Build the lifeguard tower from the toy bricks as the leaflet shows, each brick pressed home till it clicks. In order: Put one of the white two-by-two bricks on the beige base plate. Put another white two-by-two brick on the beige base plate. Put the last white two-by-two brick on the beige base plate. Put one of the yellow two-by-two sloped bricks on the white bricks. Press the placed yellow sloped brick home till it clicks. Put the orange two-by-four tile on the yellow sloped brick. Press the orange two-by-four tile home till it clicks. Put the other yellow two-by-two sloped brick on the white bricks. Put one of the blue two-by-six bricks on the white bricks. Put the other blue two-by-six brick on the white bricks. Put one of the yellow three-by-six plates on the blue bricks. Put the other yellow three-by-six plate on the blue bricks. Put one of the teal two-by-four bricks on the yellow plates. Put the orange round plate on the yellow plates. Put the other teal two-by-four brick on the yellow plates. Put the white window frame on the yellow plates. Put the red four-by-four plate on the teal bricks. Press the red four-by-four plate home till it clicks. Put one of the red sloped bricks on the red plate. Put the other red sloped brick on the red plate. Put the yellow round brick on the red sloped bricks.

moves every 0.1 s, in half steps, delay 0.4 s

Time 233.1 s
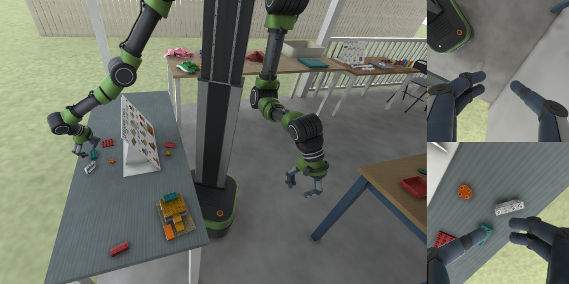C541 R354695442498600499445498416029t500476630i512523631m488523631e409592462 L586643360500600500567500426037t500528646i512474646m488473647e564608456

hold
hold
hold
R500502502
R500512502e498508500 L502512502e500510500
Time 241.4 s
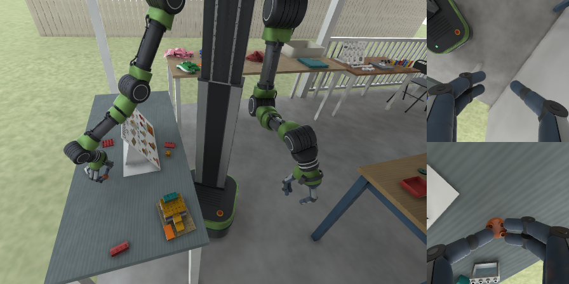C541 R382709413500600498473498404013t500486627i512516631m488516631e425606452 L586654360500600500567500426037t500528646i512474646m488473647e564618456

R614464440498404500500t500512493m500488494
R616464443498404500500
R619464445500404500500
R619466447500404500500
R622470448500404500500
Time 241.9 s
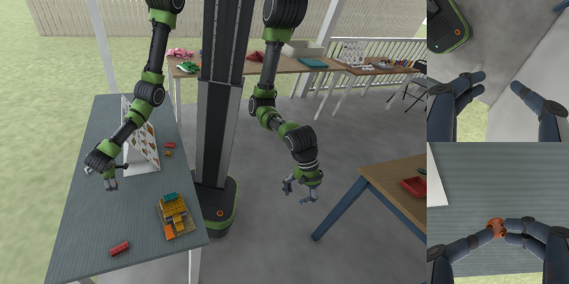C541 R401702397501600498537498407013t500486627i512516631m488516631e440611453 L586654360500600500567500426037t500528646i512474646m488473647e564618456

R622476452500404500500
R622482452498404500500
R621488454498404500500
R623500454498404498500
R623510454500406498500
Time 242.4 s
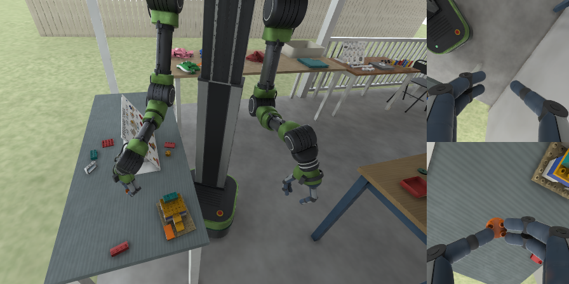C541 R424695386501600499586498448013t500487627i512516631m488516631e451614459 L586654360500600500567500426037t500528646i512474646m488473647e564618456

R621526454500414498500
R616540458500426500500
R593552467498448498500
R567554479
R537540490498488498500
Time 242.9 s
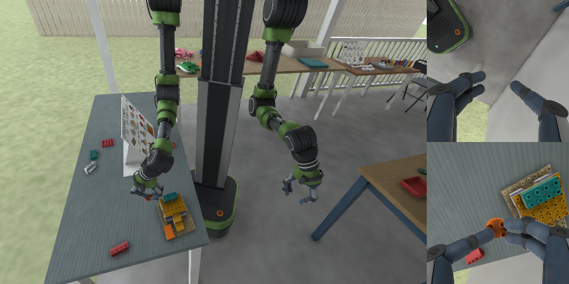C541 R447693376502600500599498511013t500487627i512516631m488516631e457615461 L586654360500600500567500426037t500528646i512474646m488473647e564618456

R518524496
hold
hold
hold
hold
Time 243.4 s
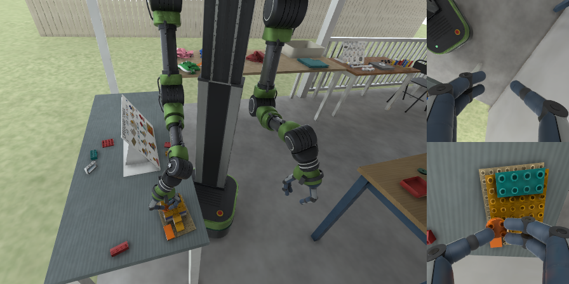C541 R464701370501600501590498544013t500487627i512516631m488516631e462612455 L586654360500600500567500426037t500528646i512474646m488473647e564618456

R500502500506500490500
R500502498510500481500
R498502498513500477500
R498502498511498477500
R498506500509498484500
R500508502
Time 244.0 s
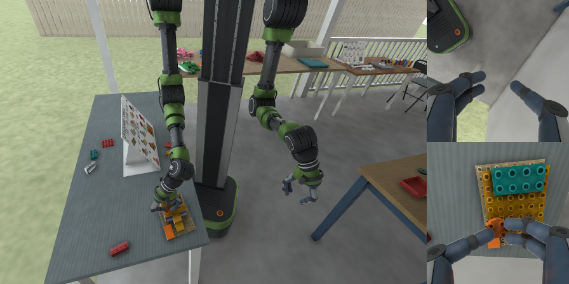C541 R465703370502600501590498544013t500487627i512516631m488516632e462612454 L586654360500600500567500426037t500528646i512474646m488473647e564618456

hold
R500504502
hold
hold
R500504500502500500500
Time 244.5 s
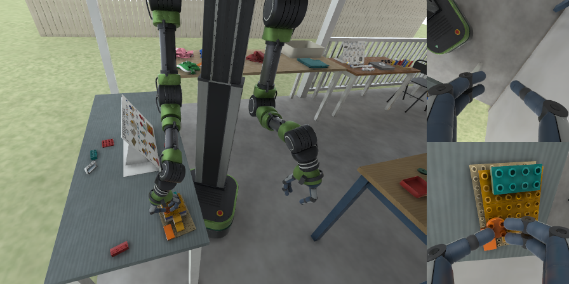C541 R465703369515599508588483544013t500487627i512516631m488516632e461611451 L586654360500600500567500426037t500528646i512474646m488473647e564618456

R500508500502500498500
R500512502
R498512502502500498500
R498512502
R498510502
R500510502
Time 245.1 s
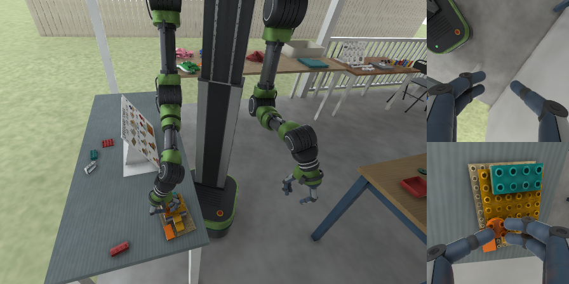C541 R466704369516598509588482544013t500487627i512516631m488516632e461611450 L586654360500600500567500426037t500528646i512474646m488473647e564618456

R500508502
R500510502
R500512502
R500516502
R501518504
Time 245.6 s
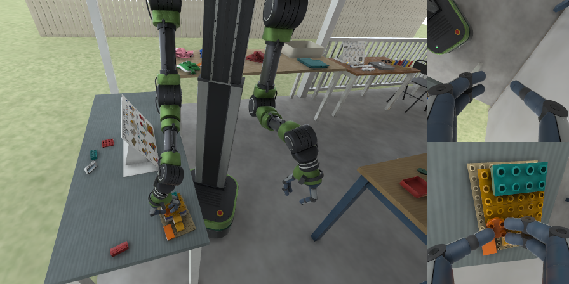C541 R465706369517598509588481544013t500487627i512516631m488516632e461610448 L586654360500600500567500426037t500528646i512474646m488473647e564618456

R501520504
R501518504
hold
hold
R501514504
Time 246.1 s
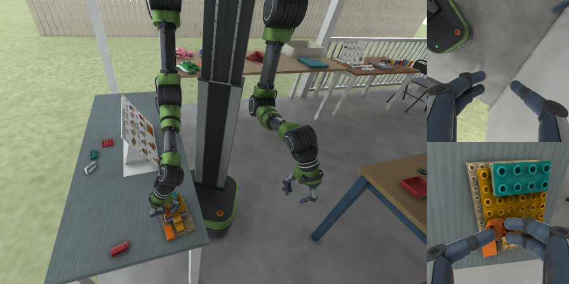C541 R465707369517598509588481544012t500488626i512517631m488517632e461609447 L586654360500600500567500426037t500528646i512474646m488473647e564618456

R501508504
R501506504
R501504504
hold
hold
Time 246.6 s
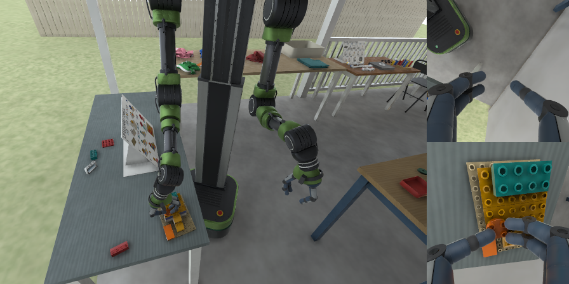C541 R465707369517598509588480544012t500488625i512518631m488517631e461609447 L586654360500600500567500426037t500528646i512474646m488473647e564618456

hold
R500506502501500496500
R498508500502500489500
R498512500501500485500
R498518502501500487500
R500522502500500490500
R500524502501500494500
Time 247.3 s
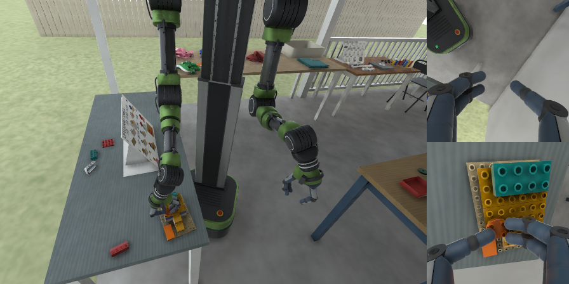C541 R465707369517598509588480544012t500488626i512517631m488517632e461610447 L586654360500600500567500426037t500528646i512474646m488473647e564618456

hold
hold
R501516504500500502500
R501508504499500506500
R501504504500500508500
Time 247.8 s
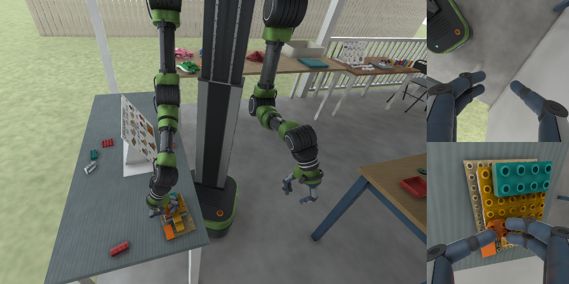C541 R465708369525596510586473543012t500489624i512518631m488518632e459609447 L586654360500600500567500426037t500528646i512474646m488473647e564618456

R501502504500500510500
R500502502
R500502502499500504500
hold
hold
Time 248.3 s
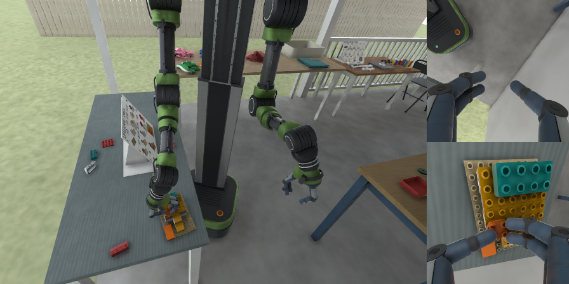C541 R465708369524597510586474543012t500489624i512518631m488518631e459609447 L586654360500600500567500426037t500528646i512474646m488473647e564618456

hold
Rt500509495
R500502502t500504498i500491495m500491495
R500500502t500496502i500498498m500498498
R500498502t500490504i500503499m500503499
R500494502t500489504i500504499m500505499
R498488502t500488504i500505500
R498478502t500490504i500502500m500502500
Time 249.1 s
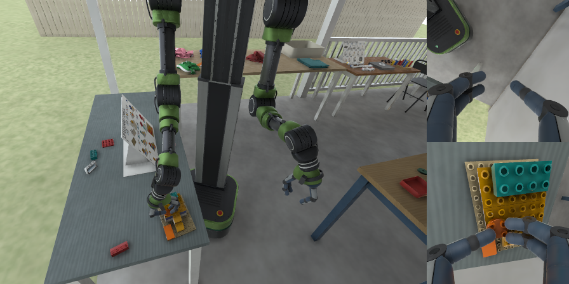C541 R465707369521597510587477543012t500489625i512518631m488518632e460610447 L586654360500600500567500426037t500528646i512474646m488473647e564618456

R498466502t500494502
R500456502t500501500
R500454502
R500466502t500503499
hold
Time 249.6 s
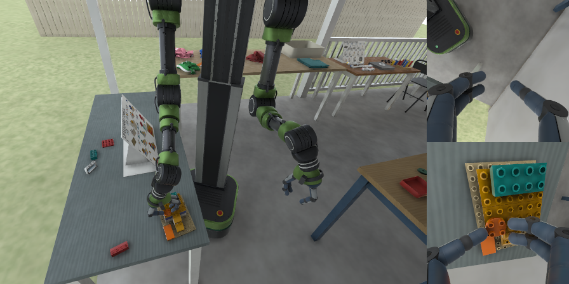C541 R465706369521597510587477543029t500476630i512522630m488522631e460610449 L586654360500600500567500426037t500528646i512474646m488473647e564618456

R500494502
hold
hold
hold
Rt500498502i500502502m500502502
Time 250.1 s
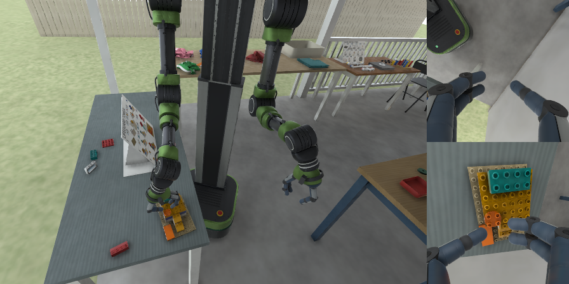C541 R465698369521597509587477543028t500477630i512522630m488522631e459612453 L586654360500600500567500426037t500528646i512474646m488473647e564618456

Rt500486511i500513511m500513511
Rt500468517i500532517m500532517
Rt500457513i500540513m500540513
Rt500464505i500534505m500534505
hold
Rt500491498i500512498m500512498
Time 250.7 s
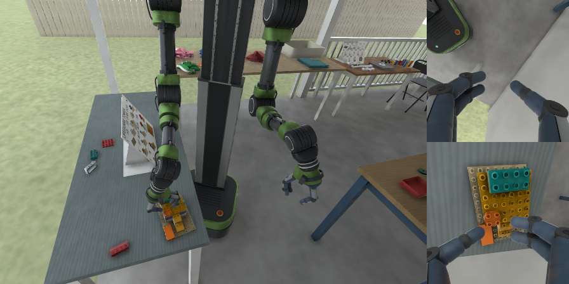C541 R465698369521597510587477543044t500468637i512530638m488530638e459612452 L586654360500600500567500426037t500528646i512474646m488473647e564618456

Rt500497499i500506499
hold
R500488502t500508500i500491500m500491500
R500464502t500512500i500488500m500488500
R500442502t500511500i500489500m500489500
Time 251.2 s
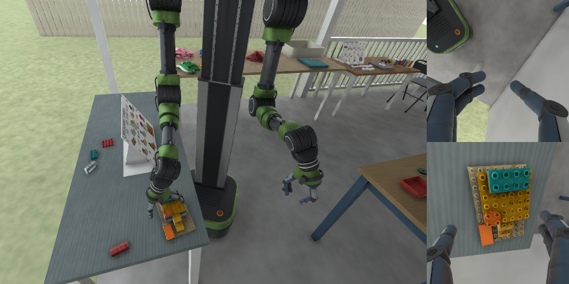C541 R465698369521597510587477543126t500426646i512572647m488572647e459612452 L586654360500600500567500426037t500528646i512474646m488473647e564618456

R498428502t500511499i500490499m500489499
R498436502t500511500i500489500m500489500
R499458504t500511500i500489500m500489500
Rt500512500i500488500m500488500
Rt500512500i500488500m500488500
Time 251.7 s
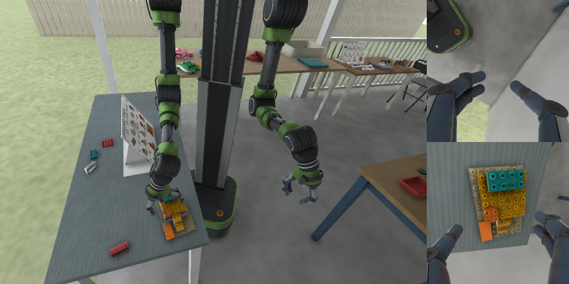C541 R465692369521597509587477543106t500438646i512561647m488561647e459612454 L586654360500600500567500426037t500528646i512474646m488473647e564618456

Rt500512500i500488500m500488500
Rt500503500i500498500m500498500
Rt500511498i500492499m500492499
Rt500503500i500498500m500498500
Rt500512498i500490499m500490499
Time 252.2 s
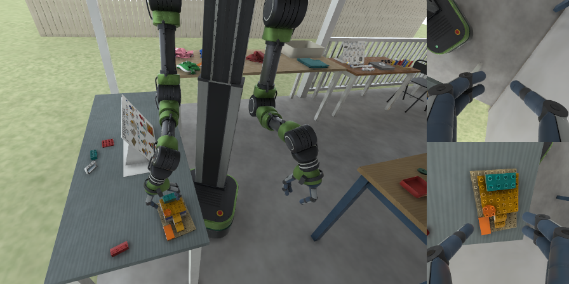C541 R465685369521597510587477543070t500456646i512543647m488543647e459613456 L586654360500600500567500426037t500528646i512474646m488473647e564618456

R500496500t500499500i500499500m500499500 L498496502
R500484500e500482498 L498482502e500482500
R500466502t500495501e500464500 L500464502e500464500
R500450502e500448500 L500448502e500448500
R500446502e500442500 L500446502e500442500
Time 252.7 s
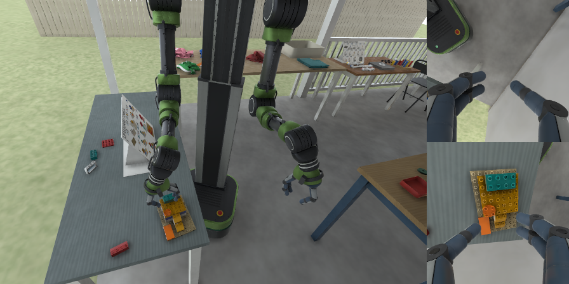C541 R465685369521597510587477543049t500467644i512534646m488534646e459613456 L586654360500600500567500426037t500528646i512474646m488473647e564618456

R500454502e500450500 L500454502e500450500
R500470502e500466500 Le500466500
hold
L498496502
hold
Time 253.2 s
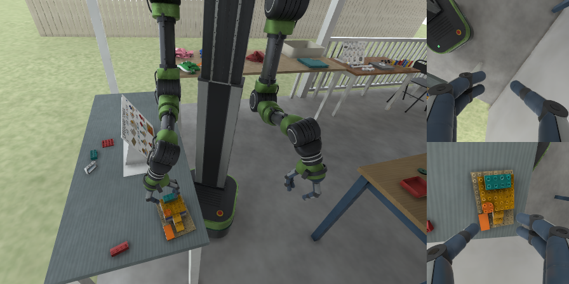C541 R465678369521597510587477543056t500463645i512535646m488535646e459607456 L586646360500600500567500426037t500528646i512474646m488473647e564612456

R498500502
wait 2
R488514503500522500500
R477526505500546502500
R463532510498578502500
R454530516499600504500
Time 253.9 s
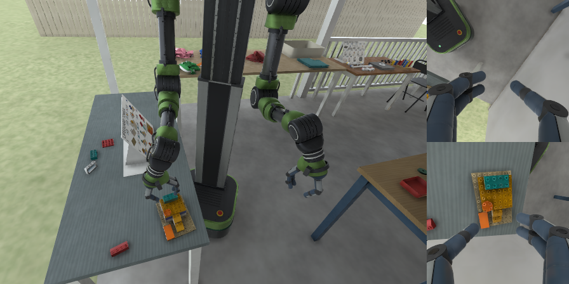C541 R465675369521597510587477543056t500463645i512535646m488535646e459603456 L586643360500600500567500426037t500528646i512474646m488473647e564608456

R446526524499616504500
R441522530501624506500
R436520535501626506500
R433518538503626505500
R427516541503626505500
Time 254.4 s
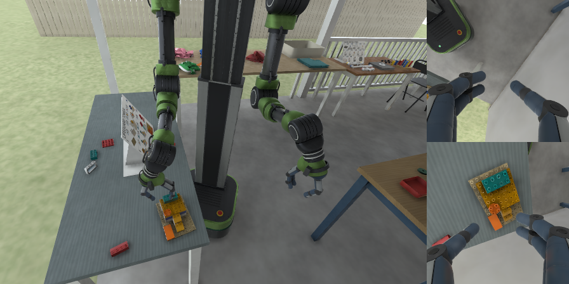C541 R460679370522598501597478505056t500463645i512536646m488535646e458602455 L586643360500600500567500426037t500528646i512474646m488473647e564608456

R422516544505626503500
R419514549505626503500
R415514552504626501500
R412514548504626501500
R408514547502626500500
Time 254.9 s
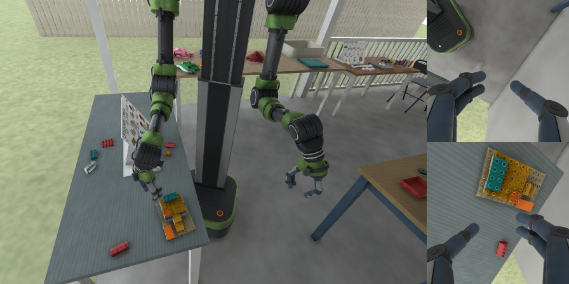C541 R447683377513598486569481430056t500463645i512536646m488535646e455602455 L586643360500600500567500426037t500528646i512474646m488473647e564608456

R405514550502626500500
R404512556504626499500
R405512562505626497500
R407510568507626494500
R405510570507626494500
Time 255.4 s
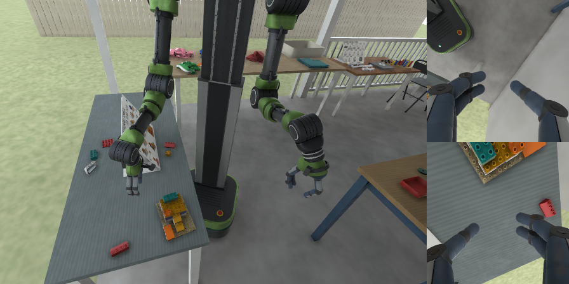C541 R430685385498599483493483402056t500463645i512536646m488535646e449603458 L586643360500600500567500426037t500528646i512474646m488473647e564608456

R405510568505626495500
R402512567503626495500
R402512567501626496500
R402512567501626496500
R403512569499626496500
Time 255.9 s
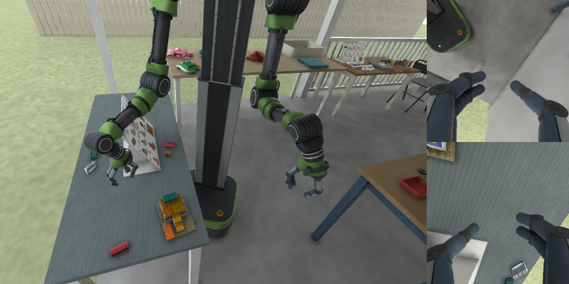C541 R412687398490599492421487440056t500463645i512536646m488535646e443604463 L586643360500600500567500426037t500528646i512474646m488473647e564608456

R403514571499626496500
R405514570497626497500
R406516572497626497500
R406516572495626497500
R408518574496624499500
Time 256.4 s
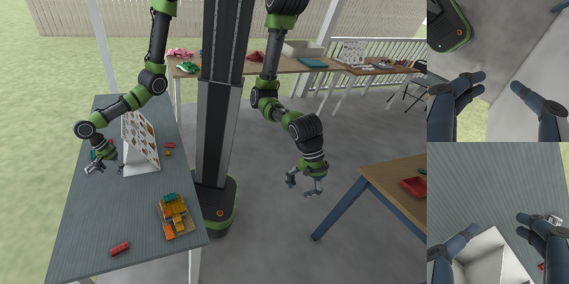C541 R393689411491600502402491520056t500463645i512536646m488535646e439605469 L586643360500600500567500426037t500528646i512474646m488473647e564608456

R410518575496624499500
R415520577496624501500
R417522578496626501500
R421524579497626503500
R424526581497626503500
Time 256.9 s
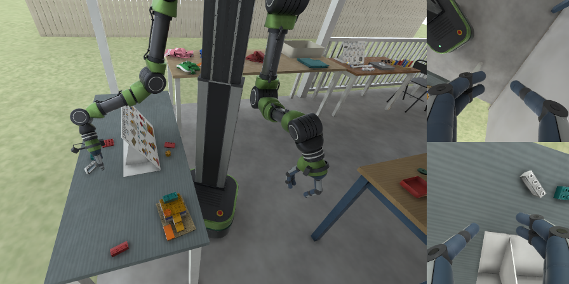C541 R374692424498600505450494587056t500463645i512536646m488535646e437605476 L586643360500600500567500426037t500528646i512474646m488473647e564608456

R427530584497626505500
R429534588497624505500
R431542595497620507500
R432550599497612507500
R442558591499584506500
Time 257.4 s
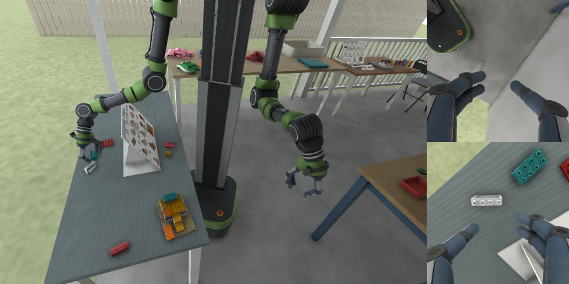C541 R359697440502600503532497595056t500463645i512536646m488535646e438606480 L586643360500600500567500426037t500528646i512474646m488473647e564608456

R457560573501554504500
R476548548
hold
hold
hold
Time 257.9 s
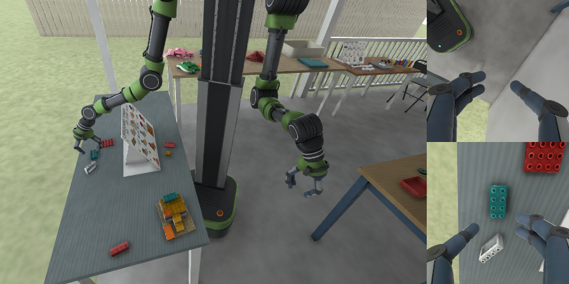C541 R346705457501600499588499548056t500463645i512536646m488535646e434605482 L586643360500600500567500426037t500528646i512474646m488473647e564608456

R500502502500500502500 L502502502
hold
hold
hold
R502516500t500504500i500496500m500496500
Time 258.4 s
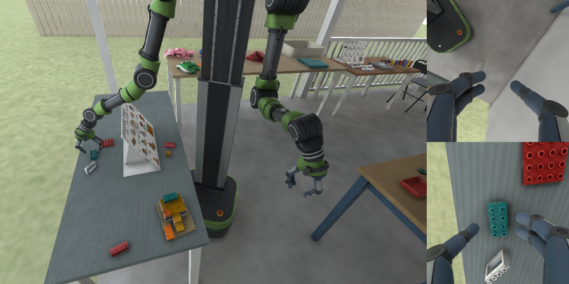C541 R344710462500600500591500542056t500463645i512536646m488535646e428604482 L586643360500600500567500426037t500528646i512474646m488473647e564608456

R504530499t500505500
R503536497t500505500i500495500m500495500
R502534498t500505500i500495500m500496500
R502526500t500505500i500495500m500496500
R500518502t500505500i500496500m500496500
Rt500505500i500496500m500496500
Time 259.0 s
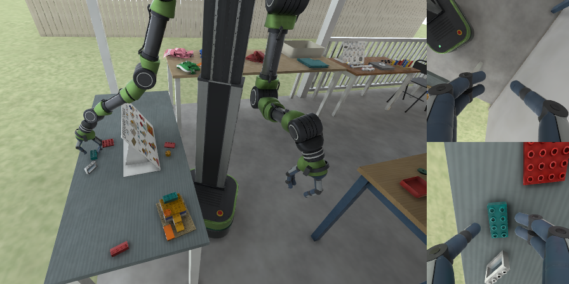C541 R344712462500600500591500542051t500466645i512533646m488533646e427603481 L586643360500600500567500426037t500528646i512474646m488473647e564608456

R500506502500502500500t500505500i500496500m500496500
Rt500505500i500496500m500496500
Rt500505500i500496500m500496500
Rt500505500i500496500m500496500
Rt500501500i500501500m500501500
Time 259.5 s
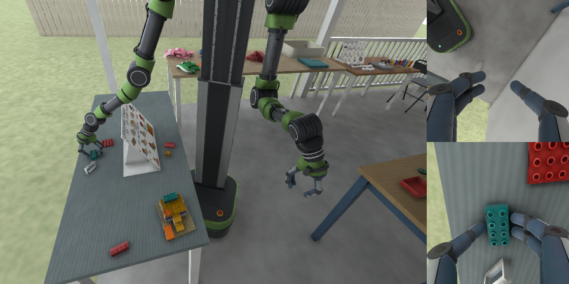C541 R344716461500600500591500542037t500473645i512527646m488527646e421601480 L586643360500600500567500426037t500528646i512474646m488473647e564608456

Rt500512496i500491498m500491498
R500498500t500524489i500481493m500482493
R502482500t500531483i500474489m500474489
R503458497500498500500i500474489m500474490
R517424486500494500500t500529485i500473489
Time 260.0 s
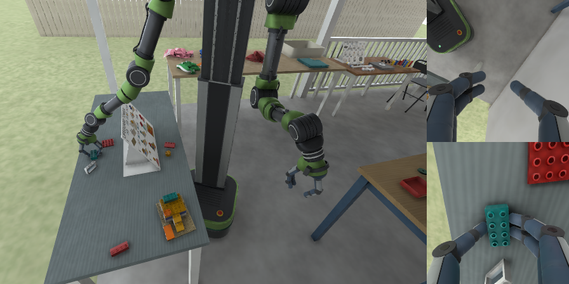C541 R344717461500600500591500541029t500478646i512524647m488524647e421601480 L586643360500600500567500426037t500528646i512474646m488473647e564608456

R531396475500490500500
R560394446500478500500m500473489
R582408416500464500500
R600434387500444500500
R604454370500428500500
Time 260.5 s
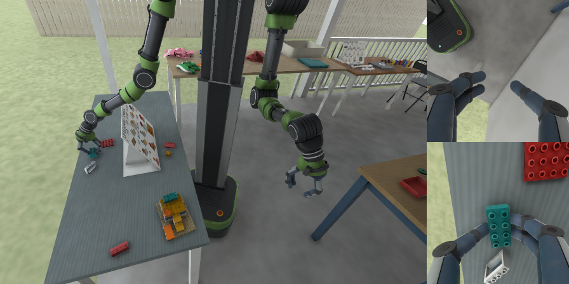C541 R345710460500600500590500543025t500481644i512523646m488523646e427603481 L586643360500600500567500426037t500528646i512474646m488473647e564608456

R606466361500418498500
R607470357500414498500
R609472357498414498500
R616474361498414498500
R624476368498416498500
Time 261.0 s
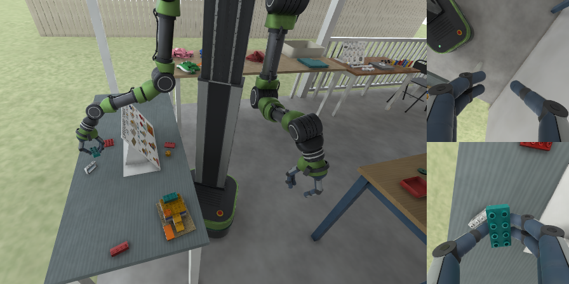C541 R361694442499600501574500568025t500481644i512523646m488523646e447607484 L586643360500600500567500426037t500528646i512474646m488473647e564608456

R632480376498420498500
R643484388498426498500
R652490402498432498500
R662494417497438497500
R669500429497444497500
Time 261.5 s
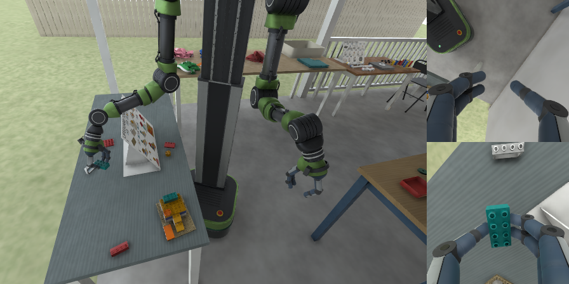C541 R382688415499600501526499597025t500481644i512523646m488523646e451608484 L586643360500600500567500426037t500528646i512474646m488473647e564608456

R673504441497450497500
R675508450498456498500t500528486
R677512458500462498500
R679518466500466498500
R680524472500472498500
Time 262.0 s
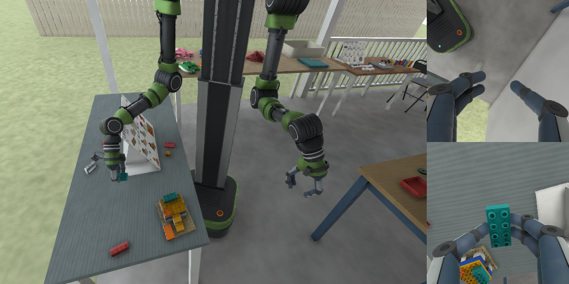C541 R412686397499600501484499599025t500481644i512523646m488523646e453608484 L586643360500600500567500426037t500528646i512474646m488473647e564608456

R677528477500478498500
R656534483497486497500
R626540488
R585534495
R547522498500498498500
